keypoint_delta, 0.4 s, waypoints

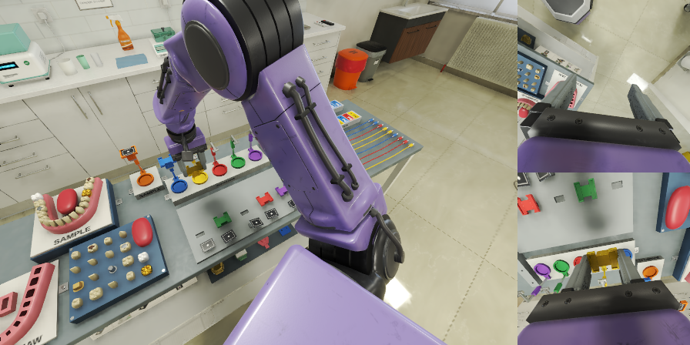R -194 477 442, -2 100 2, -86 -1 -50, 48. L -534 307 -235, 0 100 0, -61 0 -80, 94. Base. Head -53 48. Camera 650, 0 75 66, 100 0 0

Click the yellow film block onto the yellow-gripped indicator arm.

R477487580488500497510501510 L500500500 B500500500
